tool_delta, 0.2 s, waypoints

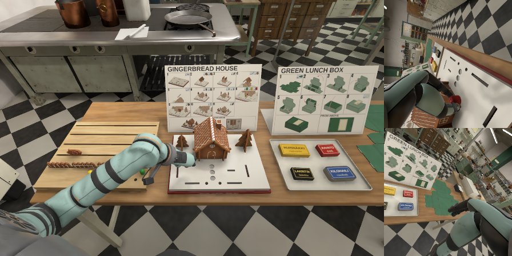R 501 210 135, 0 100 -1, 73 1 68, 81, tips 13 -10 103, 18 89 104, 3 90 105. L -25 538 360, 2 88 47, -100 0 4, 6, tips 13 -26 105, 13 -51 105, 6 -38 53. Base. Camera 1487, -1 71 70, 100 1 0

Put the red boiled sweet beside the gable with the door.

R500500500t500500500 L487451509499500498494t501488496i502512496m500501501 B500500500
